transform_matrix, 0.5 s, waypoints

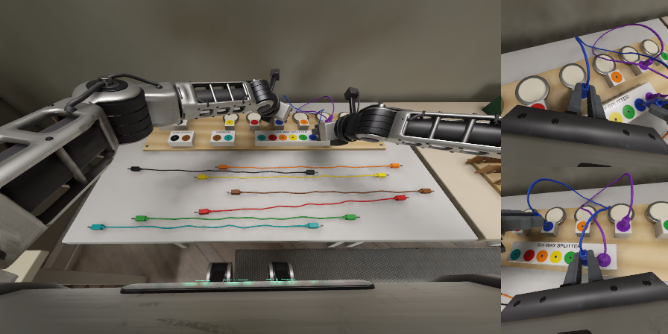R 527 -233 76, 68 18 -71, 25 -97 0, 12. L 611 -113 78, 57 -41 -71, -58 -82 0, 12. Base. Head -1 55. Camera 112 -1 465, 57 -1 -82, -1 -100 0
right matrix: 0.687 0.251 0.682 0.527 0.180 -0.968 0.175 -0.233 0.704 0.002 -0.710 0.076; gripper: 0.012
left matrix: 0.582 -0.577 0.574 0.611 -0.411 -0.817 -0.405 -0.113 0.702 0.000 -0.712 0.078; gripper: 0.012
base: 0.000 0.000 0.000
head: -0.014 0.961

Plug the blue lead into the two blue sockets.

right matrix: 0.697 0.252 0.671 0.525 0.180 -0.968 0.176 -0.233 0.694 -0.002 -0.720 0.059; gripper: 0.000
left matrix: 0.589 -0.577 0.566 0.610 -0.417 -0.817 -0.400 -0.111 0.693 0.000 -0.721 0.061; gripper: 0.000
